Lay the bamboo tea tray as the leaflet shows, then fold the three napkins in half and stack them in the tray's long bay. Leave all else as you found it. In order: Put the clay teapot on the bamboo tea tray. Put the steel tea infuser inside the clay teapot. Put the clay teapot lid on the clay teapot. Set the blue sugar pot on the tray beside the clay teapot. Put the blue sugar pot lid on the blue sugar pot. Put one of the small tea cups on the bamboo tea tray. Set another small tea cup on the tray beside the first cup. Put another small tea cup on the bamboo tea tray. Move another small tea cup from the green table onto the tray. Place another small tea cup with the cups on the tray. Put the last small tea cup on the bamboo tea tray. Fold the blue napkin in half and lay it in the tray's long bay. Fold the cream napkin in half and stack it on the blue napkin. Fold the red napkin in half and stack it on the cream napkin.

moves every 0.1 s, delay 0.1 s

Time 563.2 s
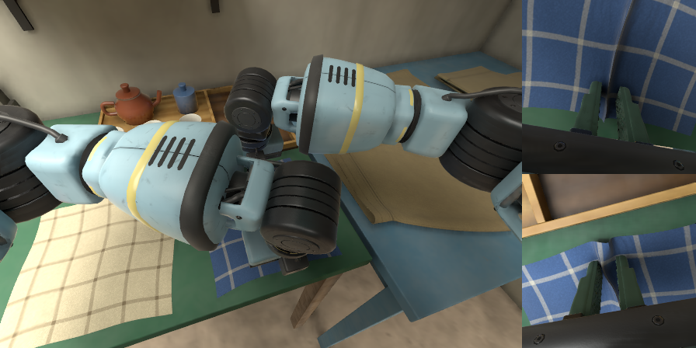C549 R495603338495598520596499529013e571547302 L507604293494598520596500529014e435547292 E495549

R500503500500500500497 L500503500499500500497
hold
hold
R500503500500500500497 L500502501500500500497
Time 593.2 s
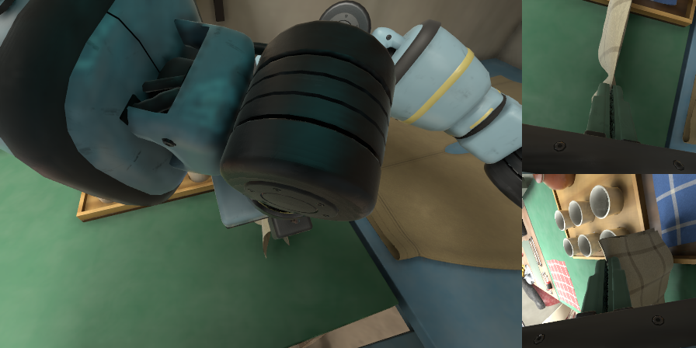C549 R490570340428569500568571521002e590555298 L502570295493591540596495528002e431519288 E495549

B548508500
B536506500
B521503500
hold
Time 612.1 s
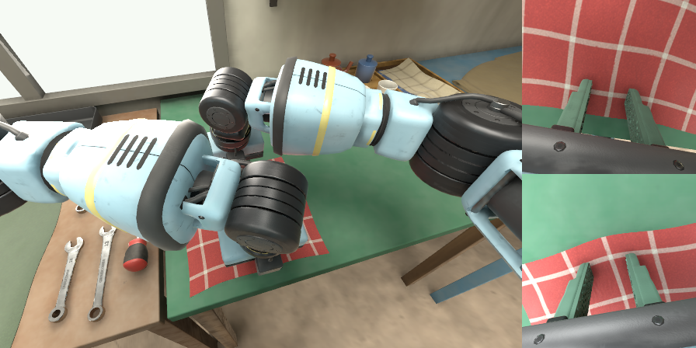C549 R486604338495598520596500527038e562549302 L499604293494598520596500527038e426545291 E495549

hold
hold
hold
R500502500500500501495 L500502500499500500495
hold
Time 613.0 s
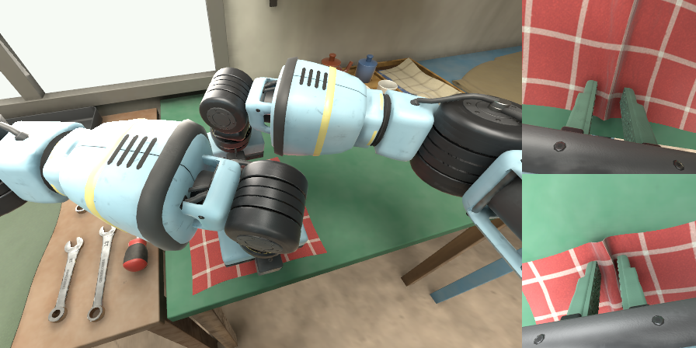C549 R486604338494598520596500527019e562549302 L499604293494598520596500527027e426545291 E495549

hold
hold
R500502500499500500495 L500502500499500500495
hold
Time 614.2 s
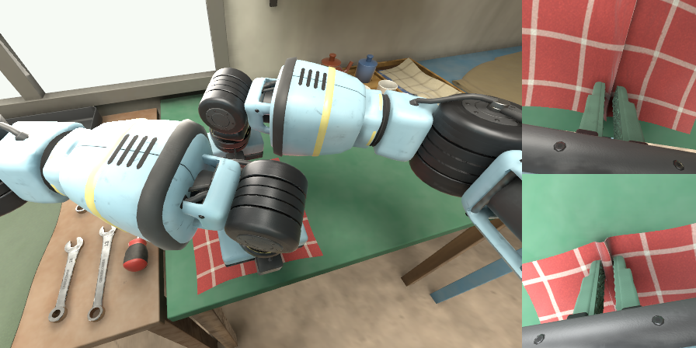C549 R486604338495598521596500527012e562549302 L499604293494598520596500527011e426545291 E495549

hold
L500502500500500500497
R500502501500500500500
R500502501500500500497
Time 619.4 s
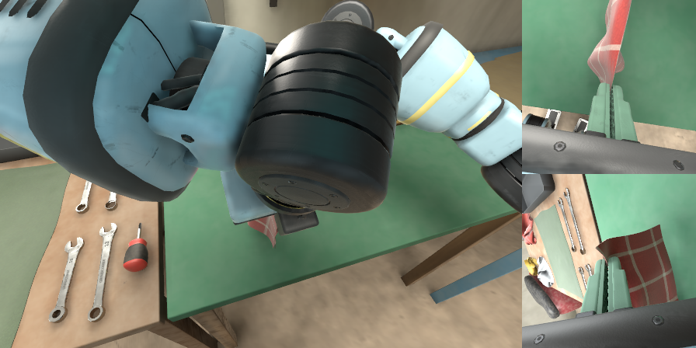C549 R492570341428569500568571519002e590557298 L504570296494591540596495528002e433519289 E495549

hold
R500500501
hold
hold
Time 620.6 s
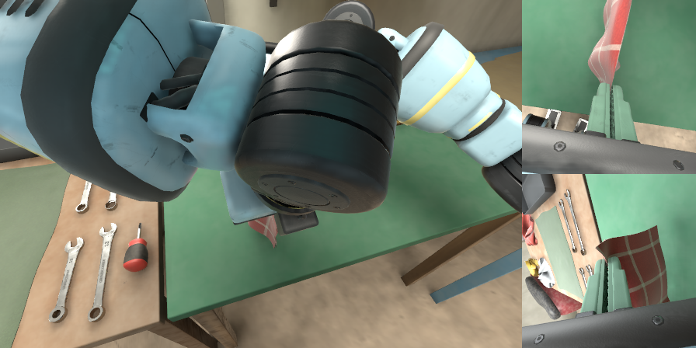C549 R492570341428569501568571519002e590557298 L504570296494591540596495528002e433519289 E495549

hold
hold
hold
hold
B500499500
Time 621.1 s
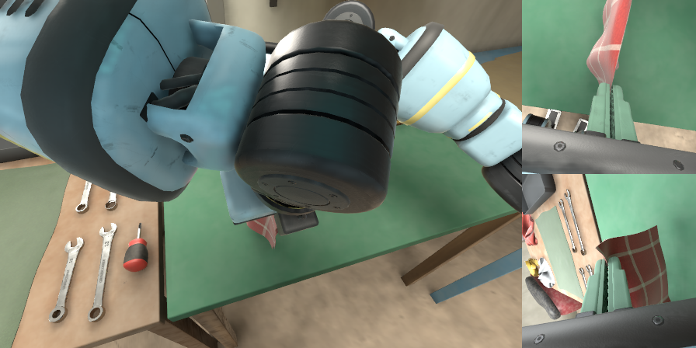C549 R492570341428569501568571519002e590557298 L504570296494591540596495528002e433519289 E495549

B501497500
B501494500
B502491500
B502489500
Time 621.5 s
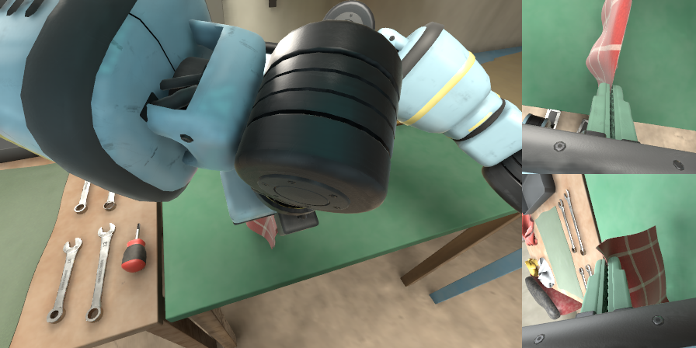C549 R492570341428569501568571519002e591557298 L504570296494591540596495528002e433519289 E495549

B503486500
B504484500
B504482500
B504479500
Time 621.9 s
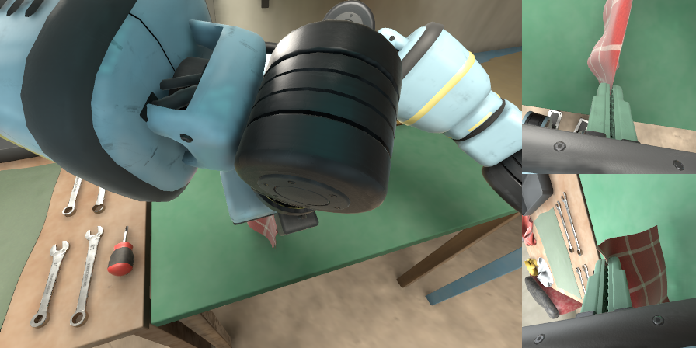C549 R492570341428569501568571519002e591557298 L504570296494591540596495528002e434519289 E495549

R500500500 B505477501
B506475501
B506473500
B506471500
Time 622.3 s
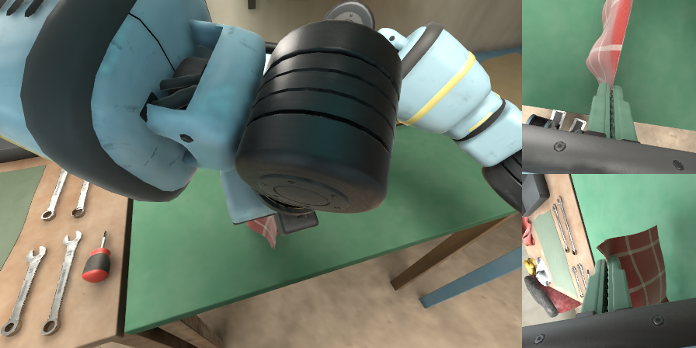C549 R492570341428569501568571519002e592557298 L504570296494591540596495528002e434519289 E495549

B506469500
B507467501
B507466501
B507465500
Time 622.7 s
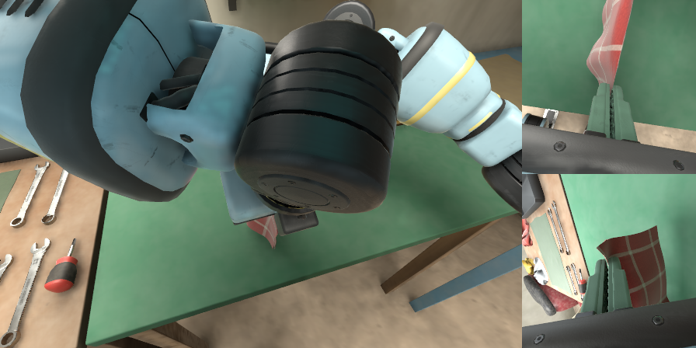C549 R492570341428569501568571519002e592557298 L504570296494591540596495528002e434519289 E495549

B508464500
B508462500
B508461501
B508460501
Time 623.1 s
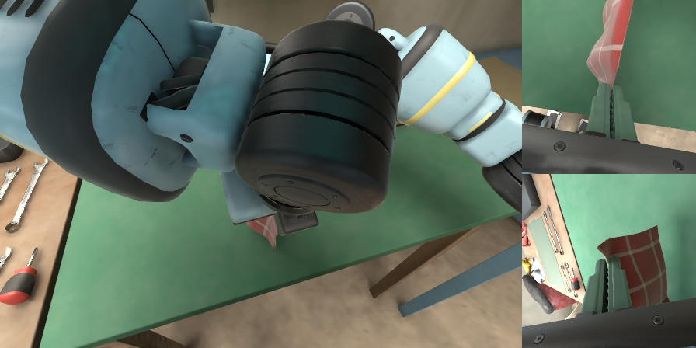C549 R492570341428569501568571519002e592557298 L504570296494591540596495527002e435519289 E495549

B509460500
B509459500
B509460500
B509459501
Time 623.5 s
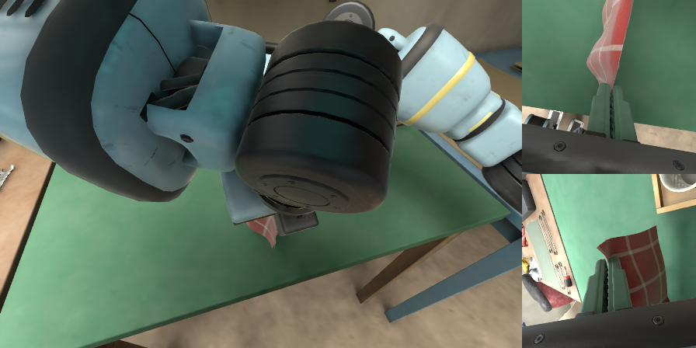C549 R492570341428569501568571519002e590557298 L504570296494591540596495528002e433519289 E495549

B508459501
B508460501
B508461500
B508461500
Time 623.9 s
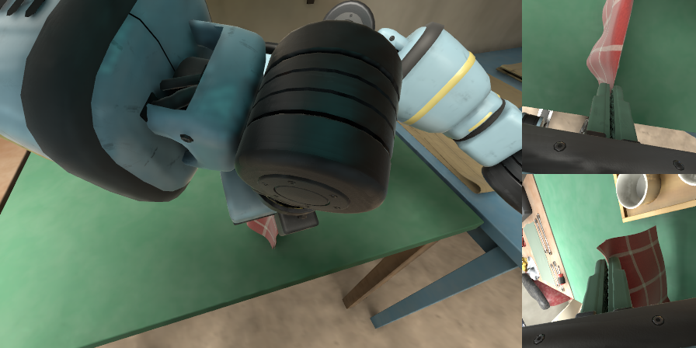C549 R491570341428569501568571519002e592557298 L504570296493591540596495528002e434519289 E495549

B508462500
B508463500
B508464500
B508465501
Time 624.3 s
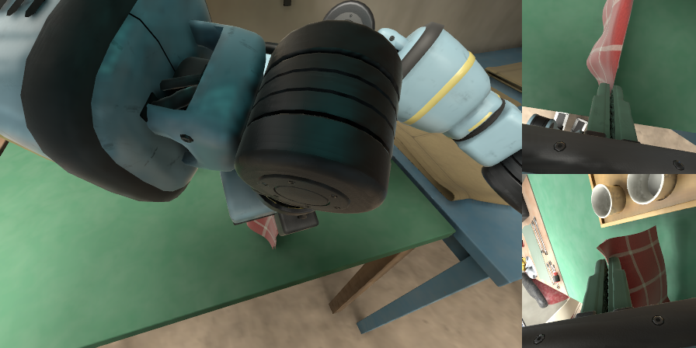C549 R492570341428569501568571519002e592557298 L504570296494591540596495528002e434519289 E495549

B507466501
B507468500
B506470500
B506472500
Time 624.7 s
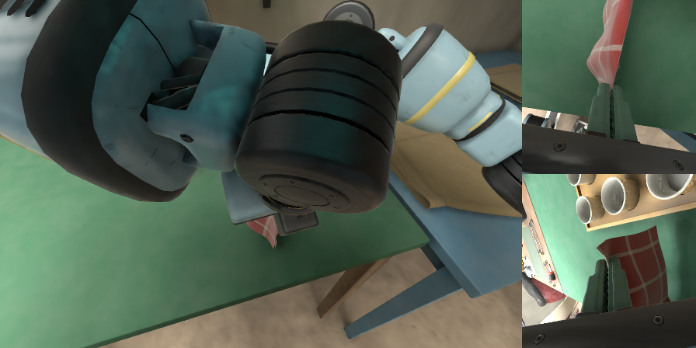C549 R491570341428569501568571519002e591557298 L504570296493591540596495528002e434519289 E495549

B506473501
B505475501
B505478500
B504480500
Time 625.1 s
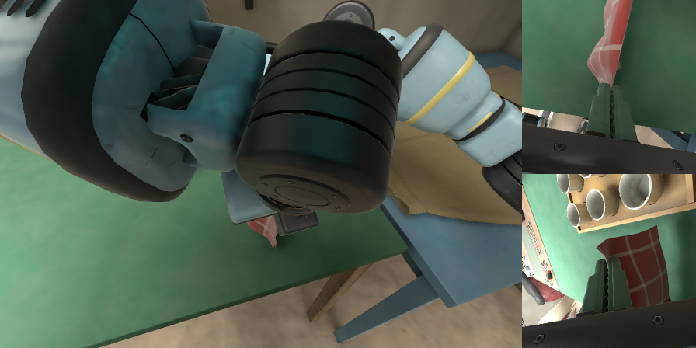C549 R491570341428569501568571519002e591557298 L504571296494591540596495528002e433519289 E495549

B504482500
B503485500
B503488500
B502490500
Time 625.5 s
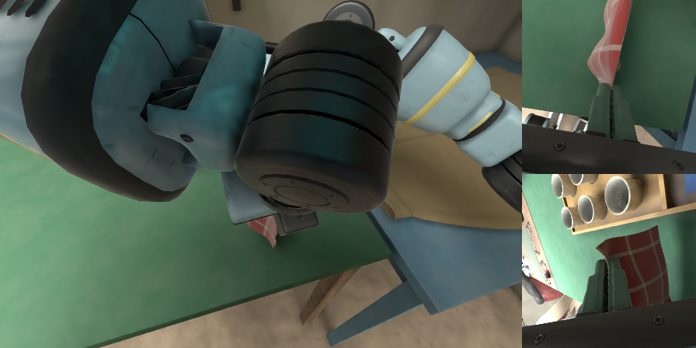C549 R491570341428569501568571519002e590557298 L504571296493591540596495528002e433519289 E495549

B501492500
B501495500
hold
B506501500
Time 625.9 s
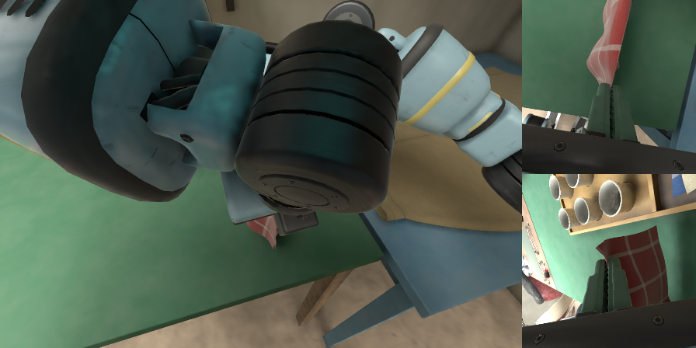C549 R491570341428569501568571519002e590557298 L504570296493591540596495528002e432519289 E495549

B518503500
L500501501500500500500 B533505500
L500502504 B546507500
B555509499
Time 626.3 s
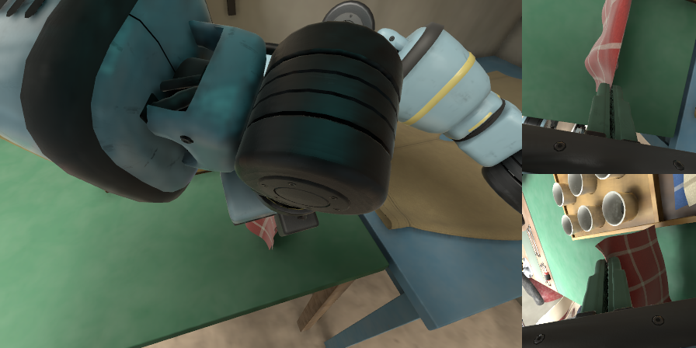C549 R491570342428569501568571519002e589557301 L504570296493591541596495527002e432519292 E495549

B558509499
B556509500
B550508500
B540506499
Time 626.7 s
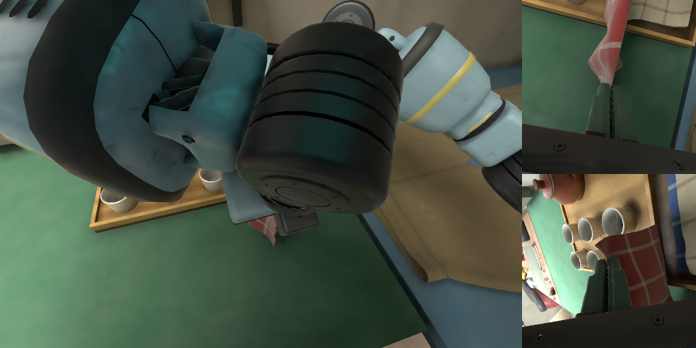C549 R492570341428569501568571519002e590557297 L504571296493591540596495528002e433519288 E495549

B526504499
B512502500
hold
hold
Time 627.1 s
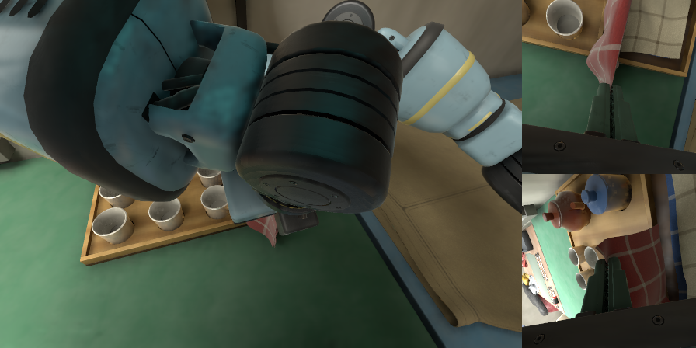C549 R492570341428569501568571519002e590557297 L504571296493591540596495528002e433519288 E495549

hold
R500501502500500500500
hold
hold
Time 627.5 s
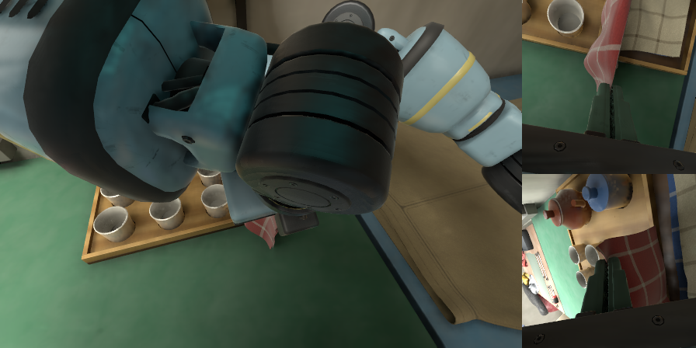C549 R492570341428569501568571519002e590557297 L504571296493591540596495528002e433519289 E495549

hold
R500500500 L500500500
hold
hold
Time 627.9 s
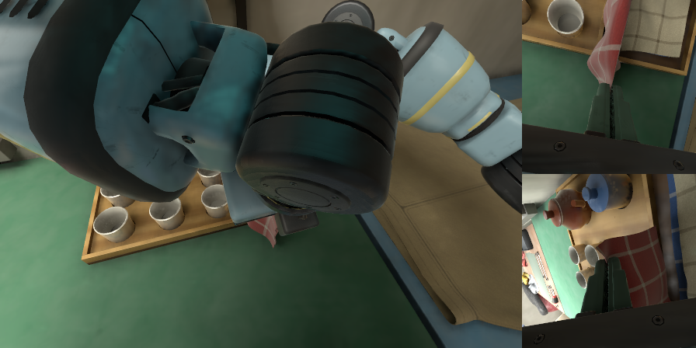C549 R492570341428569501568571519002e590557298 L504571296493591540596495528002e433519289 E495549

hold
hold
hold
hold
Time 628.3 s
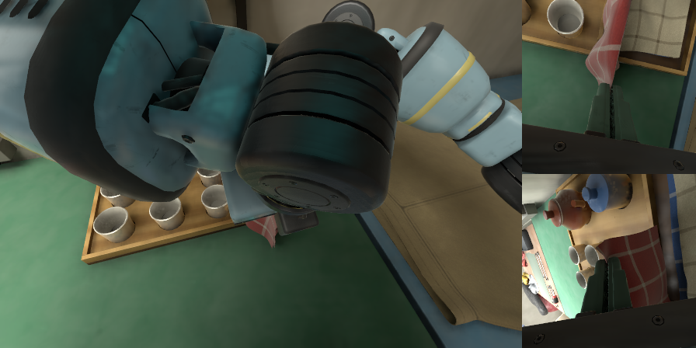C549 R492570341428569501568571519002e590557298 L504571296493591540596495528002e433519289 E495549

hold
hold
hold
hold
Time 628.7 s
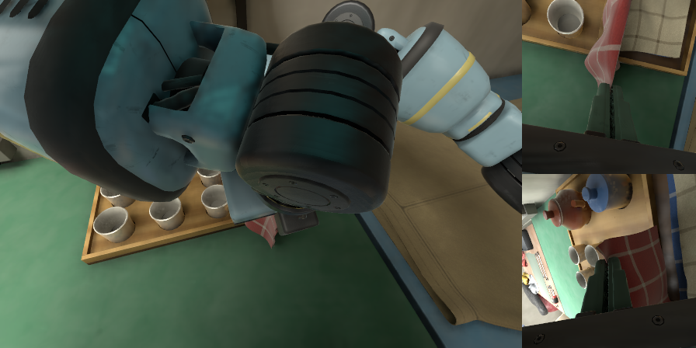C549 R492570341428569501568571519002e590557298 L504571296493591540596495528002e433519289 E495549

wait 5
B500499499
B500496498
B500493496
B500492495
B500493496
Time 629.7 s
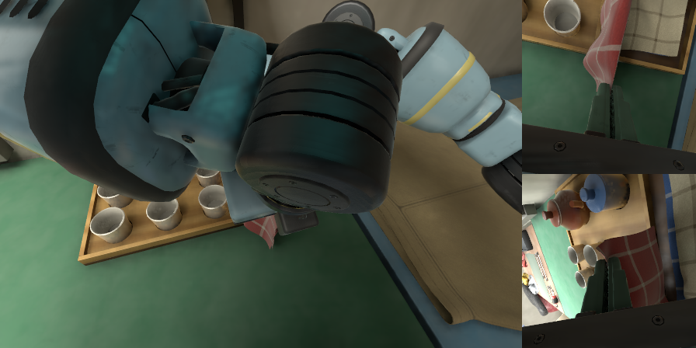C549 R492570341428569501568571519002e590557297 L504571296494591540596495527002e433519289 E495549

hold
hold
hold
hold
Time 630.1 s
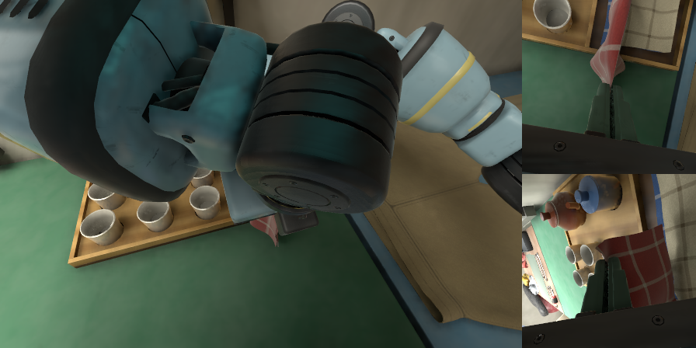C549 R492570341428569501568571519002e590557298 L504571296493591540596495528002e433519289 E495549

hold
hold
L500500500
R500500500
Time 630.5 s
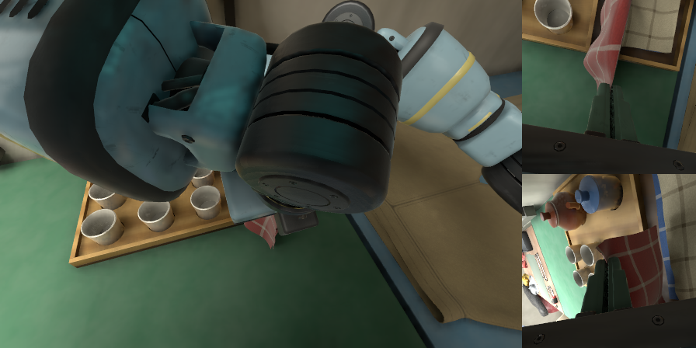C549 R492570341428569501568571519002e590557298 L504571296493591540596495528002e433519289 E495549

hold
hold
hold
hold
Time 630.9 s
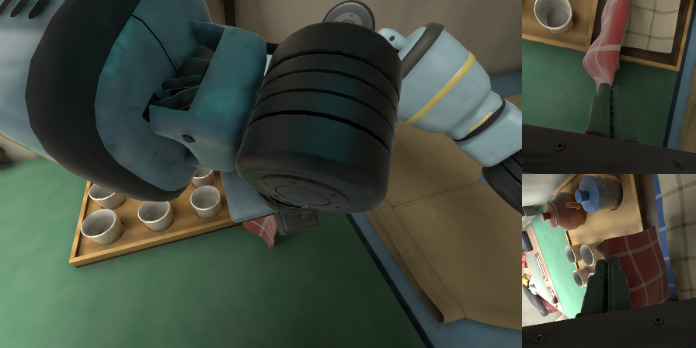C549 R492570341428569501568571519002e590557297 L504571296493591540596495528002e433519289 E495549

hold
hold
hold
R500500500 L500500500
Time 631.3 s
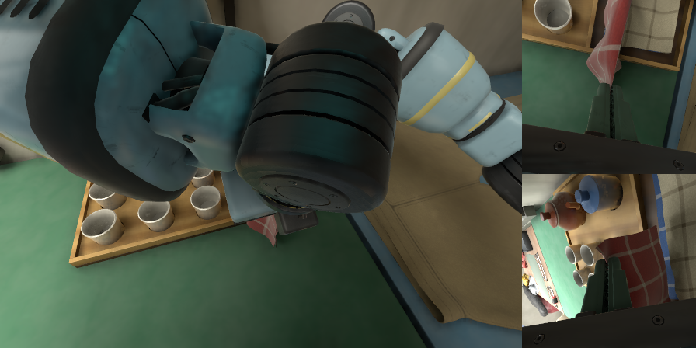C549 R492570341428569501568571519002e590557297 L504571296493591540596495528002e433519289 E495549

hold
hold
hold
hold
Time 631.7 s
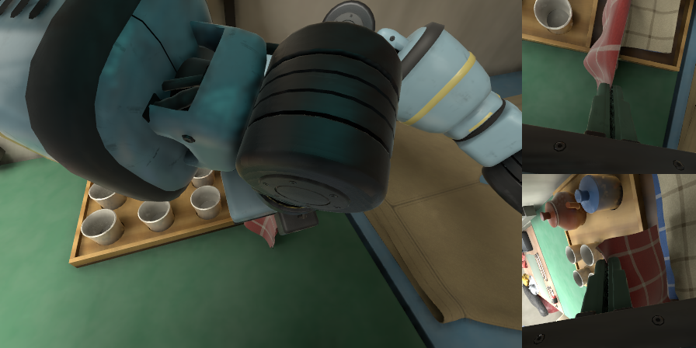C549 R492570341428569501568571519002e590557297 L504571297493591540596495528002e433519289 E495549

hold
hold
hold
R496500508 L497500508
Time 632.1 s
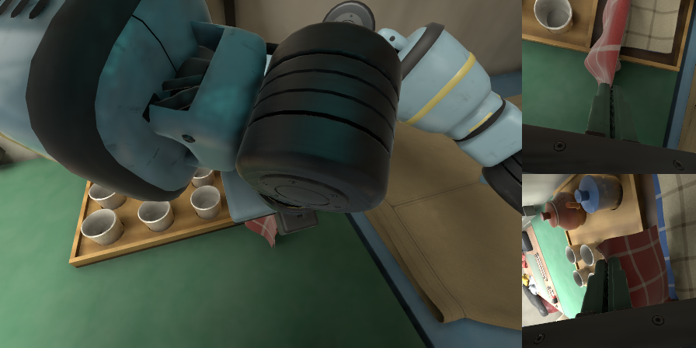C549 R492570341428569501568571519002e590557297 L504571297493591540596495528002e433519289 E495549

R492500517 L493500516
R488501525 L489501525
R486501530 L487500530
R485501532 L486500531
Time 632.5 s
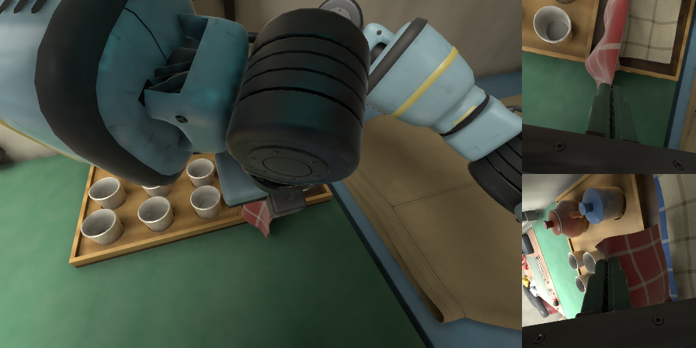C549 R488570349428569501568571519002e580555300 L501571304493591540596495528002e427521289 E495549

R485501533 L486500532
R484500533 L486500532e487502498
R486501531501500500500 L487501530e491500498
R490505523 L491504522e492503499
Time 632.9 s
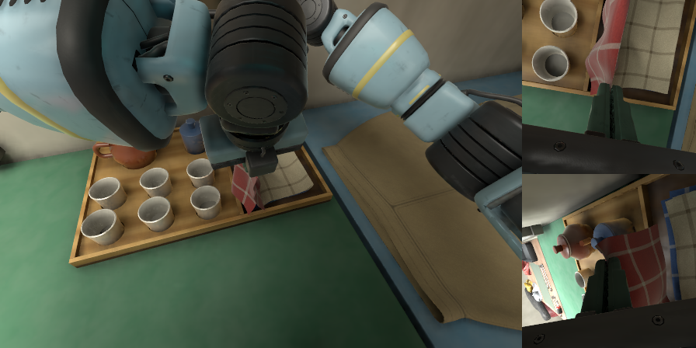C549 R481571363428569500568571520002e563550302 L495571318493591540596495528002e422523288 E495549

R496509515 L497508513
R503509509 L503509507
R508509505 L508508503
R511507503 L511506502499500501500
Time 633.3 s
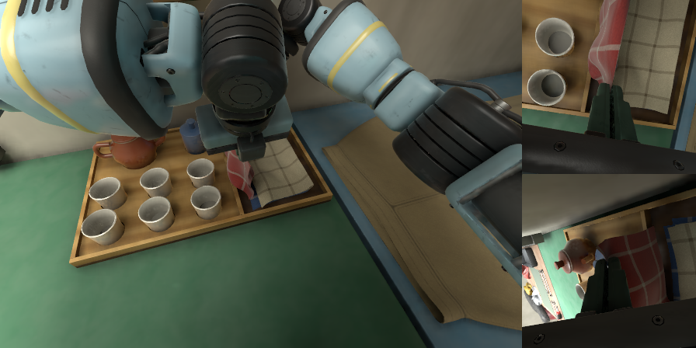C549 R481574369428569500568571520002e558549302 L494574324493591540596495528002e423525289 E495549

R512505504 L513505502498500501500
R514506505 L514506503498500501500
R514507504 L515507503498500501500
R514507504 L515507503497500501500
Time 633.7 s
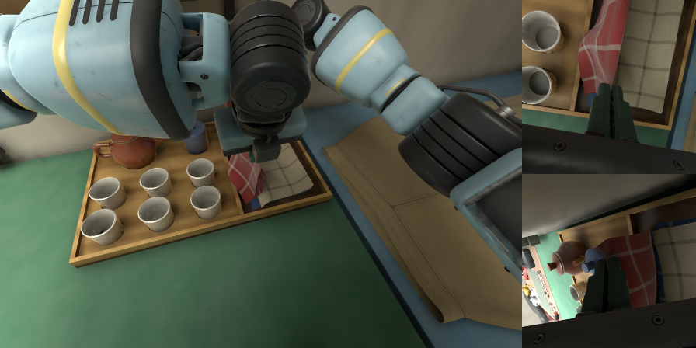C549 R486576370428569501568571520002e561551302 L499577325492592538596497528002e429527290 E495549

R514508504 L515506504497500501500
R514509505 L514507504497500502500
R513509505 L514509503497500502500
R513509504 L514510503497500501500
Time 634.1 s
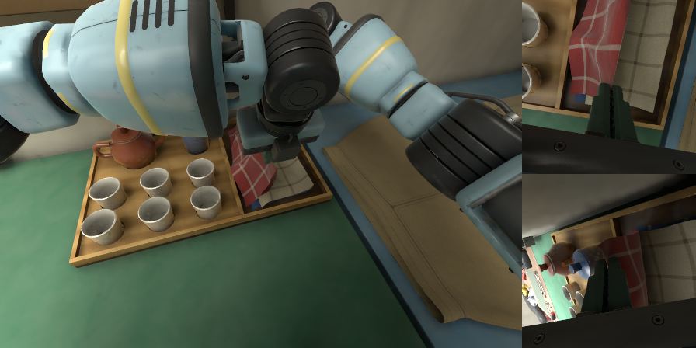C549 R492580372428569501568571520002e564552302 L505580327489594533596501528002e437529291 E495549

R513510504 L514510503496500501500
R513511504 L514510503496500501500
R513511504 L514511503496500501500
R512511504 L512511503496500502500
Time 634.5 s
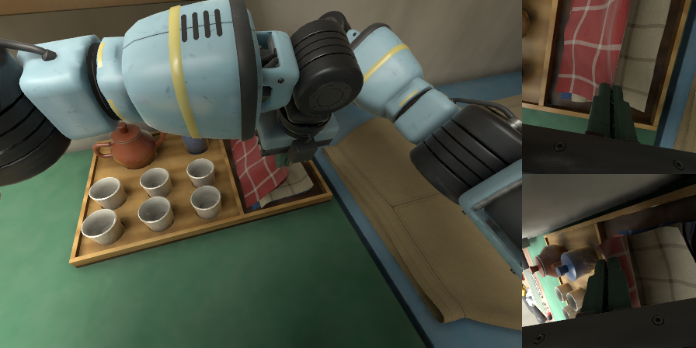C549 R497584373428569501568571520002e565554302 L510584328488595529596504528002e443531291 E495549

R511511504 L512511503496500502500e517504498
R511512503 L511512503497500501500e518504499
R511512503 L511512502497500501500
R509513503 L510512502497500501500
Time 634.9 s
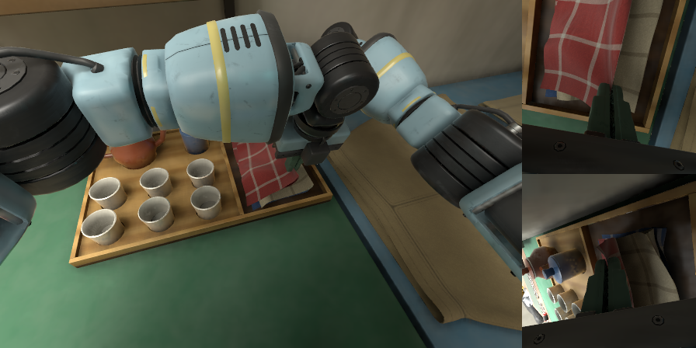C549 R502589375428569501568571520002e567556301 L516589330485596523596508528002e453534291 E495549

R507512503 L508512502497500500500
R506513502 L506513501498500500500
R505513502 L505513501498500500500
R504511501 L505511501498500500500
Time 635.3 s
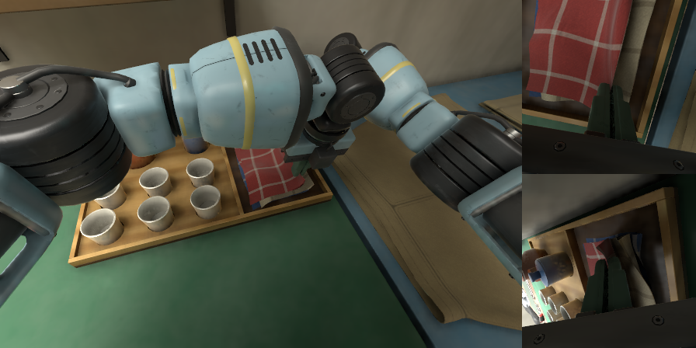C549 R506594376428569501568571520002e566557301 L519594331485597519596510528002e457538290 E495549

R503508501 L504508501
R502505501 L502504500
hold
hold
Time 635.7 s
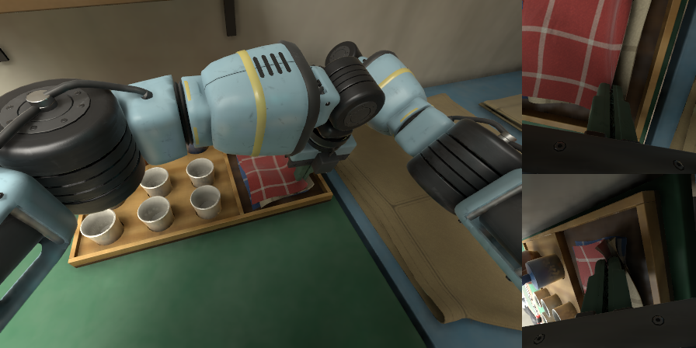C549 R507597376427569501568571520002e566558301 L520597331485597518596510528002e459539290 E495549

hold
R500499500500500500505 L500500500499500500510
R500499500500500500509 L500500500499500500513
R500499500 L500500500500500500500
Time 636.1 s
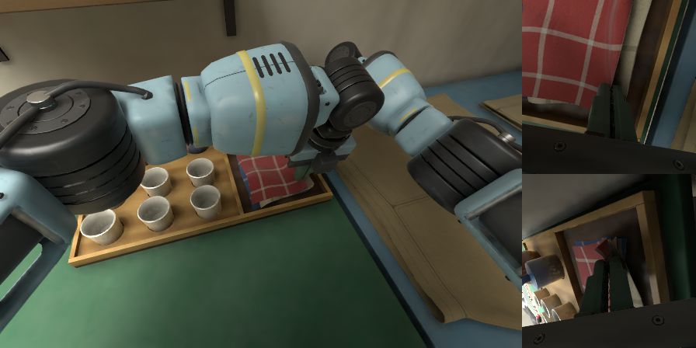C549 R507597376428569501568571520011e566558301 L520597331485597517596510528015e459539290 E495549

R500498500500500500506 L500499500501500499507
R501497501 L501498500
R503496501 L502498501500500498500
R505495501 L504497501500500498500
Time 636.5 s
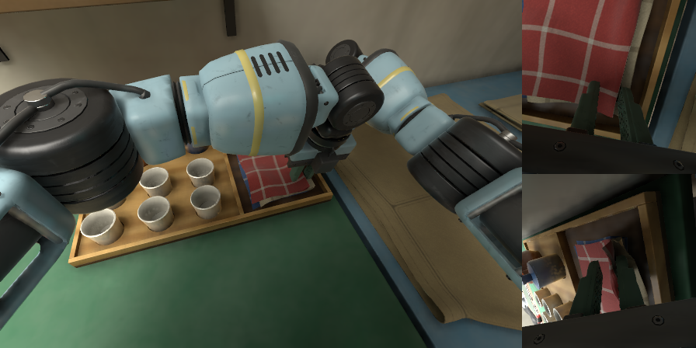C549 R507596376428569501568571520017e566558301 L520597331486597518596509528022e458539290 E495549

R507494502500500500503 L505496502501500497500
R508493502 L507494502501500497500
R509492502 L506492501501500497503
R509490502e503490501 L506489500501500497500
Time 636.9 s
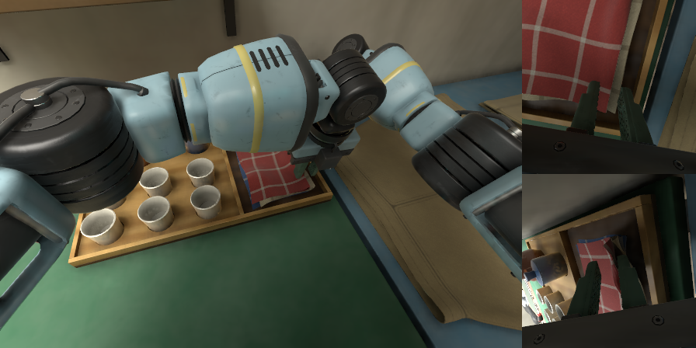C549 R511593377428569501568571520020e567556301 L523594332490598519596504528025e458539290 E495549

R509489501 L504487500501500497500
R507491500 L502488499
R504495500500500500503 L501493499500500499500
R502497501 L501496500500500499500
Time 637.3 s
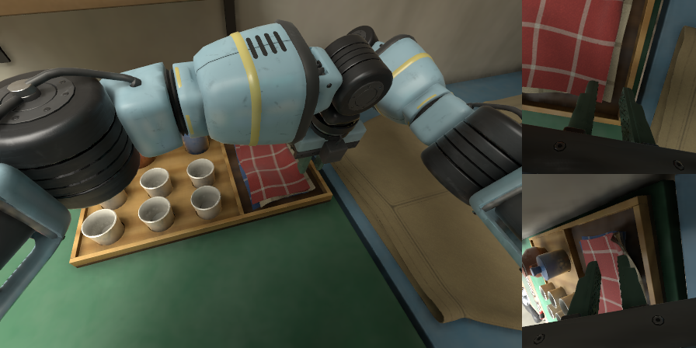C549 R513590378428569501568571520023e569554302 L524590332493598520596501528025e457537290 E495549

hold
hold
hold
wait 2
R501497497500500499503 L497497496500500500503
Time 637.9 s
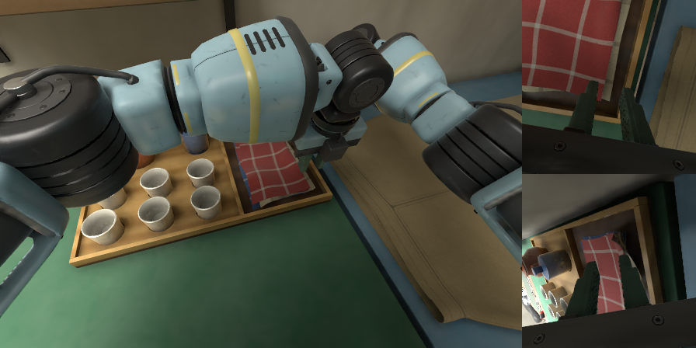C549 R514589378428569501568571520023e569554302 L524590332494598520596500528025e457537290 E495549

R503494492500500499511 L494494491500500500513
R505489485500500498500 L489488483
R507485480501500498509 L485485477500500500510e475487502
R508482476501500497500 L479483474
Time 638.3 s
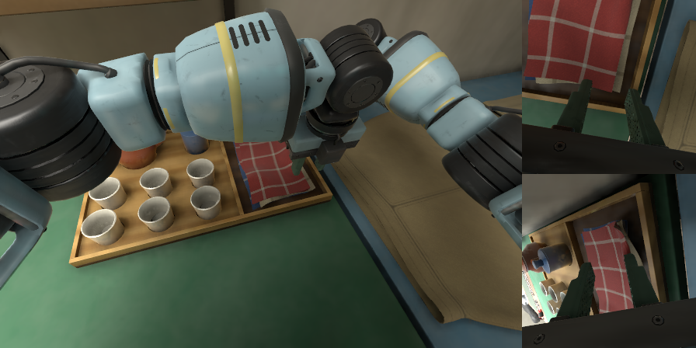C549 R516586372430571501570569520043e581557300 L520586325494598520596500528048e450534291 E495549

R509483474501500497510 L476484473499500500509
R510488473501500496500 L470489475
R511491473501500496509 L464493479499500500509
R511492473502500496500e530497490 L459497481
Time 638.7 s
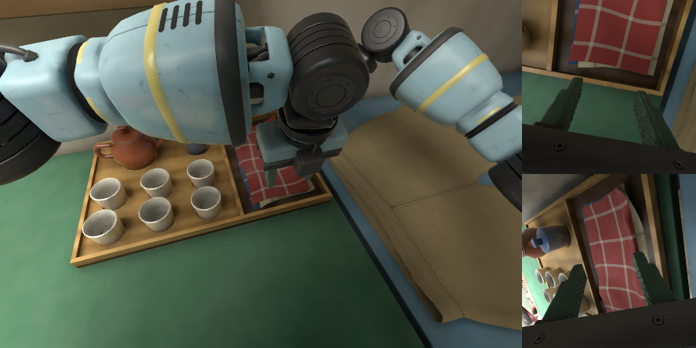C549 R519581362433575503573565521060e592558297 L510581316495598520596500528064e439531292 E495549

R512494473502500495510 L456499481498500500508e454497494
R512495472502500494500 L455500482
R512494472502500494509 L455499483498499500508
R512496472502500495500 L454501482
